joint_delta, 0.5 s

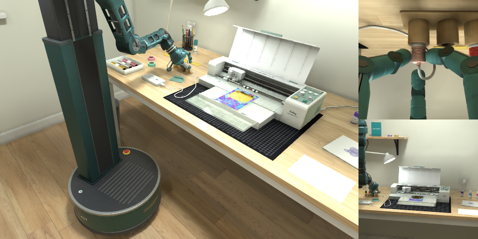R joints -91 15 76 -41 -79 -25, 175 516 59, 20 73 -65, -75 54 38, 21, tips 0 -19 153, 17 10 153, -16 10 153. Torso joints 702. Base. Camera 834 -736 626, -41 72 -56, 86 51 3

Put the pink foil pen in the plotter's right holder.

R500500500500500500491t500501499i498499499m508496499 B500500500
